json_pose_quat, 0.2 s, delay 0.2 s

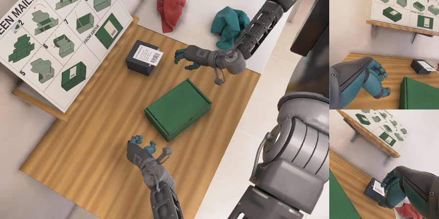R 444 -111 157, 51 1 -86, 86 3 51, 31, tips 15 24 124, 23 70 126, 6 70 126, -10 40 66. L 411 241 161, 13 -66 -74, -98 -20 1, 28, tips 16 -26 124, 24 -69 125, 7 -69 125, -10 -40 66. Base. Camera 161 483 1138, 23 -36 -91, -88 -47 -4
{"right": {"position": [0.444, -0.111, 0.157], "rotation": [0.186, 0.671, 0.694, 0.185], "gripper": 0.031, "thumb": [0.015, 0.024, 0.124], "index": [0.023, 0.070, 0.126], "middle": [0.006, 0.070, 0.126], "ring": [-0.010, 0.040, 0.066]}, "left": {"position": [0.411, 0.241, 0.161], "rotation": [0.229, 0.723, -0.591, 0.274], "gripper": 0.028, "thumb": [0.016, -0.026, 0.124], "index": [0.024, -0.069, 0.125], "middle": [0.007, -0.069, 0.125], "ring": [-0.010, -0.040, 0.066]}, "base": [0.000, 0.000, 0.000]}

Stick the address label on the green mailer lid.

{"right": {"position": [0.471, -0.146, 0.162], "rotation": [0.196, 0.660, 0.697, 0.200], "middle": [0.006, 0.070, 0.125], "ring": [-0.010, 0.040, 0.065]}, "left": {"position": [0.410, 0.241, 0.161], "rotation": [0.230, 0.723, -0.591, 0.274], "index": [0.024, -0.068, 0.126], "middle": [0.006, -0.069, 0.125], "ring": [-0.010, -0.040, 0.065]}}
